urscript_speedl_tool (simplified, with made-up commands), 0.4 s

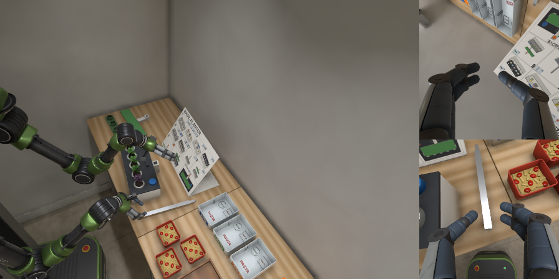R -202 1120 615, 62 76 19, 29 1 -96, 37, tips 0 -28 146, 12 26 147, -12 26 147. L -74 922 784, 91 36 -21, -10 69 72, 31, tips 0 24 145, 12 -24 146, -12 -23 147. Base. Camera 1221, 8 71 70, 99 -11 0

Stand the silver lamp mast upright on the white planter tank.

right: speedl(in_tool([0.000, 0.000, 0.000, 0.00, 0.00, 0.00]), a=5)
right: rq_move(181)
right: set_thumb([0.000, 0.000, 0.000])
right: set_index([0.000, 0.000, 0.000])
right: set_middle([0.000, 0.000, 0.000])
left: speedl(in_tool([0.048, 0.023, 0.028, 0.06, -0.22, -0.65]), a=5)
left: rq_move(193)
left: set_thumb([0.000, 0.000, 0.000])
left: set_index([0.000, 0.000, 0.000])
left: set_middle([0.000, 0.000, 0.000])
set_base([0.000, 0.000, 0.000])
